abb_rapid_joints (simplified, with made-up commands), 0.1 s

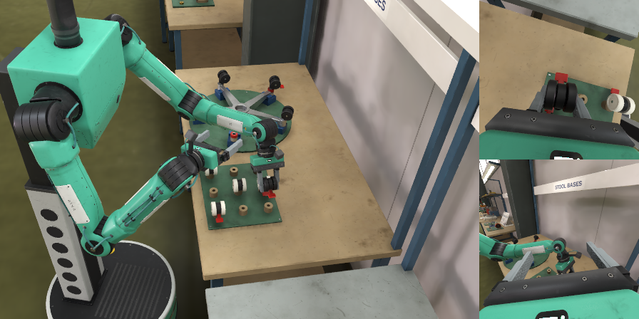R joints 14 6 1 129 71 -75 137, 519 -87 433, 44 90 -7, 89 -42 19, 110. L joints 36 13 -37 81 -137 83 -31, 665 53 127, 18 -38 -91, -91 -42 -1, 45. Torso joints 858. Base. Camera 713 -1177 1329, -10 75 -66, 99 16 3
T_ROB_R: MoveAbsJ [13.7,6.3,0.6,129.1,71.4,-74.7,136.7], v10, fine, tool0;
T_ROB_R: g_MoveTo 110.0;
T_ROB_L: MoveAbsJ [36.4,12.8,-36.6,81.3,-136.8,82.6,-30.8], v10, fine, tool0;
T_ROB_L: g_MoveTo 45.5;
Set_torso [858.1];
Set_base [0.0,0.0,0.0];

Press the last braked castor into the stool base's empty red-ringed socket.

T_ROB_R: MoveAbsJ [13.6,6.3,0.5,129.2,71.3,-74.6,136.6], v10, fine, tool0;
T_ROB_L: MoveAbsJ [31.1,17.3,-34.1,93.1,-139.1,85.5,-21.8], v500, fine, tool0;
T_ROB_L: g_MoveTo 30.3;
Set_torso [859.1];
Set_base [0.0,-0.2,0.0];
